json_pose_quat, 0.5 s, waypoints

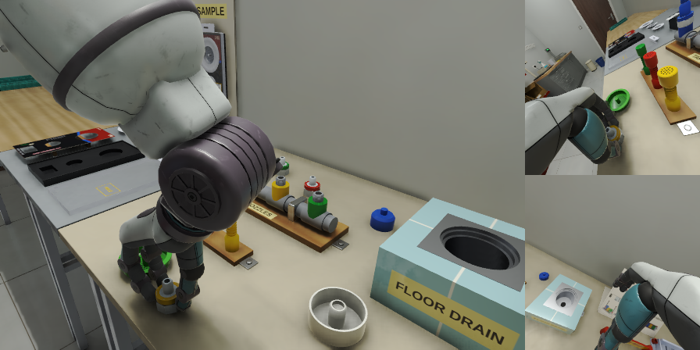R 694 0 355, 0 0 -100, 100 0 0, 119, tips 21 -14 152, 30 130 154, 6 130 155. L 440 382 28, 0 2 -100, 35 -94 -1, 28, tips 21 -33 153, 34 -82 155, 9 -82 154. Base. Camera 311 22 379, 57 69 -43, 77 -64 0
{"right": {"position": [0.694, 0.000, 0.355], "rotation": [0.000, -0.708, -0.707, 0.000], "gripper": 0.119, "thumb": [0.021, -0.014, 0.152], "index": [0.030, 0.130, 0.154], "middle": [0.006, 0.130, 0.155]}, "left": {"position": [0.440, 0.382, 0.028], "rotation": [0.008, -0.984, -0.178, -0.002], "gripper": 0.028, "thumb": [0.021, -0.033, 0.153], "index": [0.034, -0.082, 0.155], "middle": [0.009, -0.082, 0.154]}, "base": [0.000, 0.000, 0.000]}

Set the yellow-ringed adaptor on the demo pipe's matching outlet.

{"left": {"position": [0.440, 0.381, 0.066], "gripper": 0.011, "thumb": [0.024, -0.054, 0.147], "index": [0.032, -0.069, 0.152], "middle": [0.008, -0.071, 0.151]}}
